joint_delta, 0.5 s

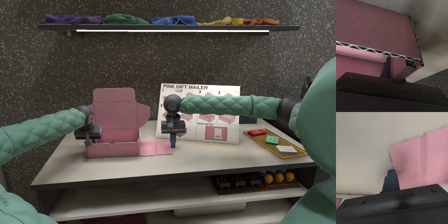R joints 96 34 -93 94 -85 91 -100, 830 -109 12, 0 -1 -100, 35 94 -1, 0. L joints 102 43 -104 86 86 -57 26, 987 241 22, 47 -17 -86, 35 94 1, 9. Torso joints 463. Base. Camera -30 325 505, 86 -41 -32, -43 -90 0

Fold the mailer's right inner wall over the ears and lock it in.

R506498510499507501502501 L495505500508484522512491 B500500500
